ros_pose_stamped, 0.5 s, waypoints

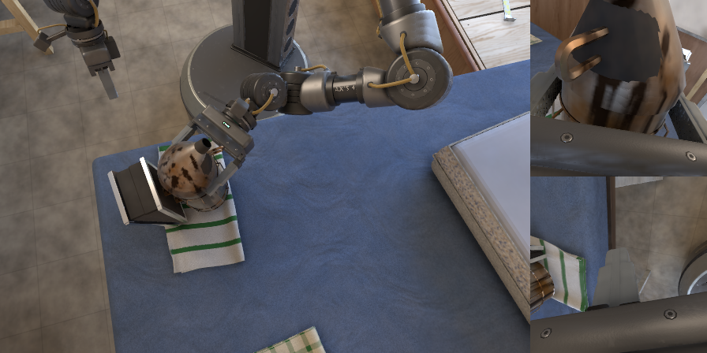R 531 -36 92, 31 28 -91, -46 -79 -41, 0. L 616 241 160, 97 -19 -14, -19 -98 1, 98. Camera 772 463 803, -32 -14 -94, -49 87 4
right_pose: {position: {x: 0.5310, y: -0.0359, z: 0.0924}, orientation: {x: -0.938, y: 0.270, z: -0.113, w: 0.184}}
right_gripper: {position: 0.0000}
left_pose: {position: {x: 0.6156, y: 0.2405, z: 0.1599}, orientation: {x: 0.751, y: -0.069, z: 0.653, w: 0.067}}
left_gripper: {position: 0.0978}

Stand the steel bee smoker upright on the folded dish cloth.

right_pose: {position: {x: 0.5311, y: -0.0356, z: 0.0928}, orientation: {x: -0.938, y: 0.270, z: -0.113, w: 0.184}}
right_gripper: {position: 0.0002}
left_pose: {position: {x: 0.6066, y: 0.2435, z: 0.1547}, orientation: {x: 0.754, y: -0.069, z: 0.650, w: 0.062}}
left_gripper: {position: 0.0893}
